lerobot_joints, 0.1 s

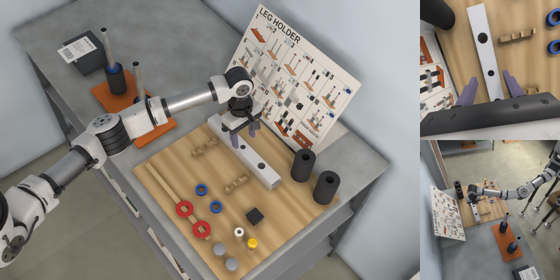R joints -20 78 67 49 105 95 68, 922 -65 870, -1 -17 -98, -100 7 0, 54. Torso joints 627. Camera 324 -583 2039, 37 41 -83, 74 -67 0
{"j1.pos": -20.2, "j2.pos": 78.2, "j3.pos": 66.7, "j4.pos": 48.8, "j5.pos": 105.0, "j6.pos": 95.3, "j7.pos": 68.3, "grip.pos": 49, "t1.pos": 626.8}

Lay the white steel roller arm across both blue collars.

{"j1.pos": -20.2, "j2.pos": 78.1, "j3.pos": 66.9, "j4.pos": 49.0, "j5.pos": 105.1, "j6.pos": 95.1, "j7.pos": 68.3, "grip.pos": 49, "t1.pos": 626.8}
